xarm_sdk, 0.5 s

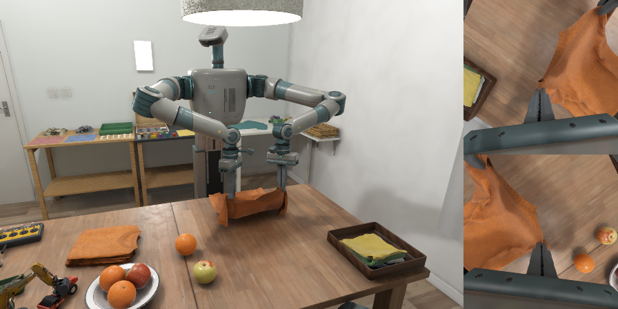R 555 -76 168, 10 0 -100, 72 -69 7, 2. L 556 159 167, 10 0 -100, -73 -68 -7, 3. Base. Camera 1590 -399 712, -91 28 -32, 30 96 0
right.set_servo_cartesian([555.0, -76.4, 168.0, 175.9, -3.7, 46.9])
right.set_gripper_position(16)
left.set_servo_cartesian([556.2, 158.7, 167.5, -175.9, -3.6, -47.0])
left.set_gripper_position(17)
base.move(0.0, 0.0, 0.0)

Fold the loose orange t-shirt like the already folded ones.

right.set_servo_cartesian([599.6, -76.1, 124.4, 176.1, -3.2, 50.0])
right.set_gripper_position(0)
left.set_servo_cartesian([599.9, 159.3, 124.1, -176.2, -3.3, -49.9])
left.set_gripper_position(22)
